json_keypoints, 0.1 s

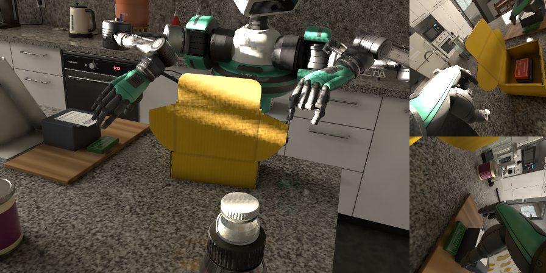R 544 -255 108, 5 -54 -84, 100 3 4, 96, tips 16 -14 122, 21 108 123, 4 109 125, -13 108 121, -28 106 101. L 512 233 190, 19 -18 -97, -71 66 -26, 43, tips 15 -7 124, 15 -86 126, 6 -44 74, -10 -40 66, -21 -39 60. Base. Camera 1342 289 474, -86 -31 -40, -36 93 5
{"right": {"points": [537.5, -190.3, 209.3, 485.7, -257.0, 106.2, 601.5, -253.1, 110.7], "thumb": [15.6, -13.9, 122.4], "index": [21.4, 107.8, 123.5], "middle": [3.7, 108.5, 124.5], "ring": [-12.9, 108.5, 120.6], "little": [-28.2, 106.0, 101.0]}, "left": {"points": [489.7, 253.9, 305.5, 489.9, 253.4, 181.4, 534.8, 211.9, 197.7], "thumb": [15.2, -6.7, 124.2], "index": [15.2, -86.2, 125.6], "middle": [6.0, -43.7, 74.1], "ring": [-9.9, -40.3, 65.8], "little": [-20.9, -38.9, 60.0]}, "base": [0.0, 0.0, 0.000]}

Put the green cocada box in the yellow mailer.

{"right": {"points": [532.2, -193.6, 177.9, 483.9, -262.9, 74.8, 599.4, -252.9, 79.3], "thumb": [15.5, -14.6, 122.1], "index": [21.4, 107.8, 123.6], "middle": [3.6, 108.9, 124.5], "ring": [-12.9, 108.6, 120.5], "little": [-28.1, 106.6, 100.8]}, "left": {"points": [474.6, 248.6, 306.8, 476.1, 248.2, 182.7, 523.2, 208.9, 199.7], "thumb": [15.2, -6.3, 124.2], "index": [15.3, -86.4, 125.6], "middle": [6.0, -43.7, 74.2], "ring": [-9.9, -40.4, 65.9], "little": [-20.6, -38.9, 60.0]}, "base": [0.1, 0.1, 0.000]}
